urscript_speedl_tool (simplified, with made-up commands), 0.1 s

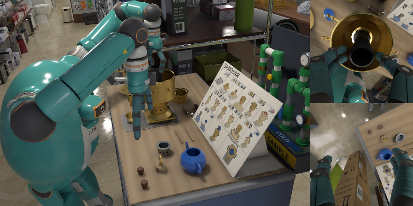R -62 412 703, 0 100 0, 13 0 99, 126, tips 0 -75 146, 12 74 147, -12 74 147. L -29 466 1227, -1 100 1, 62 1 -79, 62, tips 0 40 145, 12 -39 146, -12 -39 146. Base. Camera 727, -3 46 89, 100 7 0

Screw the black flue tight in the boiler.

right: speedl(in_tool([0.000, 0.000, 0.000, 0.00, 0.00, 0.00]), a=5)
right: rq_move(0)
right: set_thumb([0.000, 0.000, 0.000])
right: set_index([0.000, 0.000, 0.000])
right: set_middle([0.000, 0.000, 0.000])
left: speedl(in_tool([-0.003, -0.001, 0.006, -0.02, -0.01, -1.73]), a=5)
left: rq_move(129)
left: set_thumb([0.000, 0.000, 0.000])
left: set_index([0.000, 0.000, 0.000])
left: set_middle([0.000, 0.000, 0.000])
set_base([0.000, 0.000, 0.00])
